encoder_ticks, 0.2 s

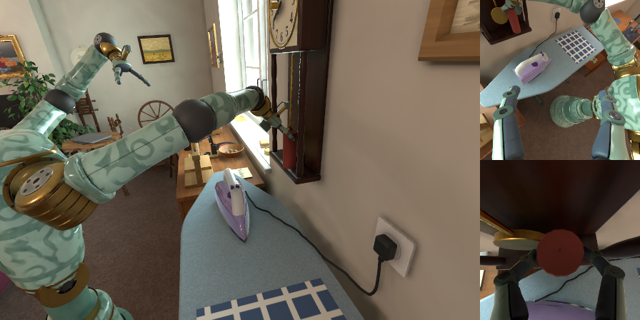R joints -59 145 50 51 -93 64 -29, 586 -379 1145, 46 -46 -76, -71 -71 0, 44, tips 0 -28 97, 0 27 97. L joints 118 34 -67 77 -43 91 -110, 369 34 1335, -11 -73 -67, -98 -2 18, 83, tips 0 50 96, 0 -49 97. Torso joints 415. Camera -78 -641 1385, 75 52 -40, 54 -84 -7
1378,3699,2616,2624,987,2779,1720,44,0,-28,97,0,27,97,3388,2431,1285,2924,1563,3082,800,83,0,50,96,0,-49,97,415

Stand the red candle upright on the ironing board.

1378,3699,2616,2623,987,2779,1720,40,0,-26,97,0,25,97,3388,2430,1285,2923,1563,3082,799,83,0,50,96,0,-49,97,415
